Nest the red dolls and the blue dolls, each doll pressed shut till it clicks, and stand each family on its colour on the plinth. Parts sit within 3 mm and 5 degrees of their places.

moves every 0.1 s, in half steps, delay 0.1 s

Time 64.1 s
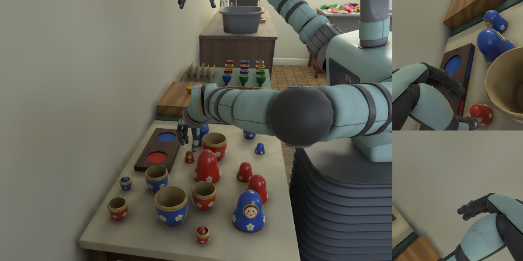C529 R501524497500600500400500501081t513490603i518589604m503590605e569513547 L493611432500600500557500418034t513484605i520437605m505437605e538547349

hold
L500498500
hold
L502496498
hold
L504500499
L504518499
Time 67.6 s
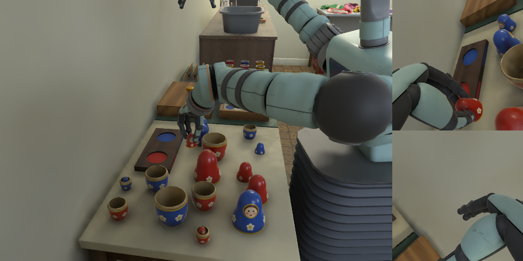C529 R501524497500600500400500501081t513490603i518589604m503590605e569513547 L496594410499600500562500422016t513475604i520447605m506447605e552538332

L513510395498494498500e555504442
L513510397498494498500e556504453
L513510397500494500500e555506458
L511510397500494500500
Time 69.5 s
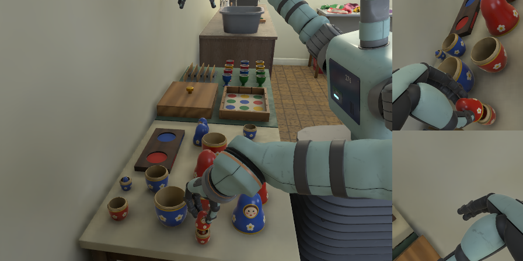C529 R501524497500600500400500501081t513490603i518589604m503590605e569513547 L501607359500600499570500428016t513475604i520447605m506447605e580542312

hold
hold
hold
L502514500
L502528498t501489497m499506498
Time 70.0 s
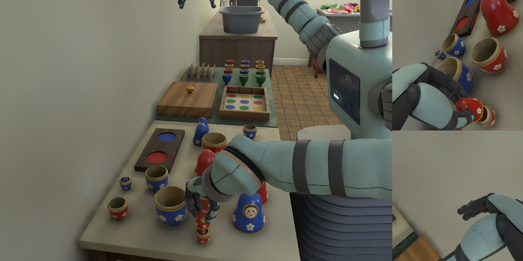C529 R501524497500600500400500501081t513490603i518589604m503590605e569513547 L501607359500600499570500428016t513475604i520447605m506447605e579542312

L502522498i500506499
L502512500
L504506500
L504506500
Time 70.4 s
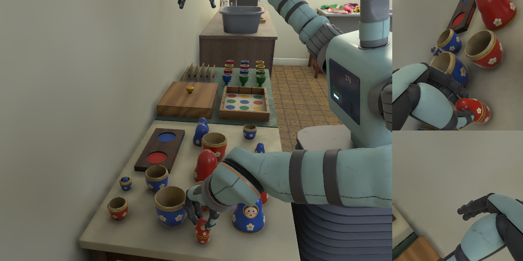C529 R501524497500600500400500501081t513490603i518589604m503590605e569513547 L501612359500600499570500428015t513475604i521448605m505447605e579543312

L502508500
L502510500
hold
hold
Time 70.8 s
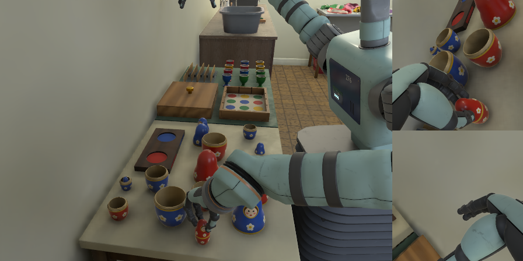C529 R501524497500600500400500501081t513490603i518589604m503590605e569513547 L501613359499600499570500428015t513475604i521448605m505447605e578544312

L502490500
L502468500
L500438502502500500500
L493418505
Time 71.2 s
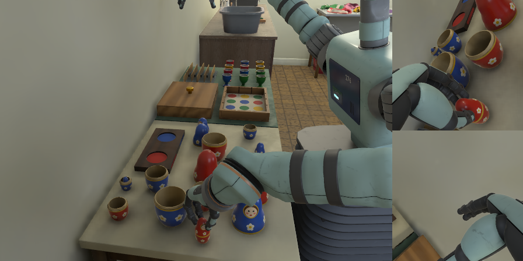C529 R501524497500600500400500501081t513490603i518589604m503590605e569513547 L501609359500600500570500428015t513475604i521448605m505447605e580542312

L472416513e478480513
L449424522
L426448531
L409478537
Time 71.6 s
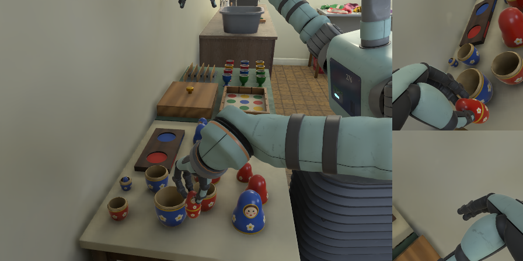C529 R501524497500600500400500501081t513490603i518589604m503590605e569513547 L492592362500600500570500428015t513475604i521448605m505447605e571539317

L403496538
L405504539
L407510539
L409514537e415526584
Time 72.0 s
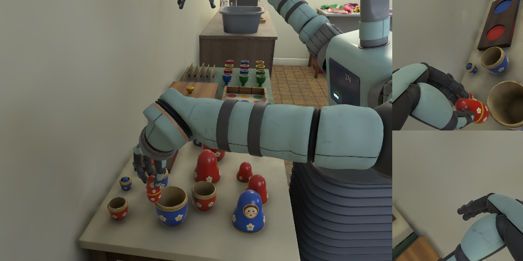C529 R501524497500600500400500501081t513490603i518589604m503590605e569513547 L473591369501600500570500428015t513475604i521448605m505447605e557543326

L424520531
L439522525
L462524515
L483520508
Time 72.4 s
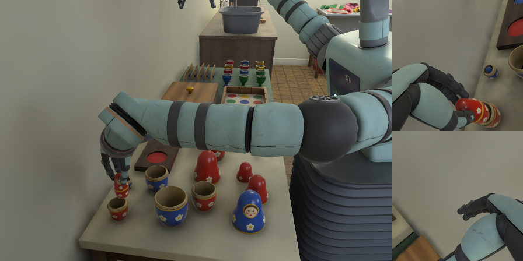C529 R501524497500600500400500501081t513490603i518589604m503590605e569513547 L455596377501600500570500428015t513475604i521448605m505447605e540550345

L494514503
L500508500
hold
hold
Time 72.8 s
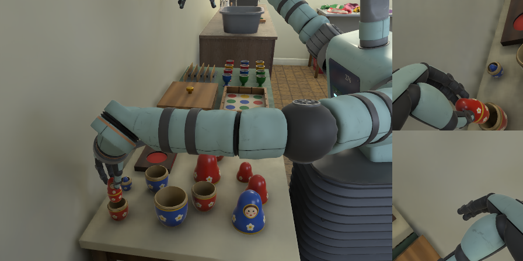C529 R501524497500600500400500501081t513490603i518589604m503590605e569513547 L453600377500600500570500428015t513475604i521448605m505447605e539551346

hold
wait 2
L504496499
hold
hold
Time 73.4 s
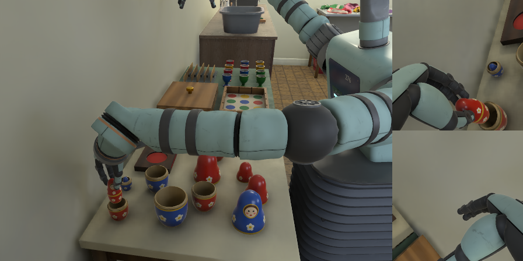C529 R501524497500600500400500501081t513490603i518589604m503590605e569513547 L453600377499600500570500428015t513475604i521448605m505447605e540551346

hold
L508506503500500502500i498505498
L510514503500500504500
L508520501
L504524500
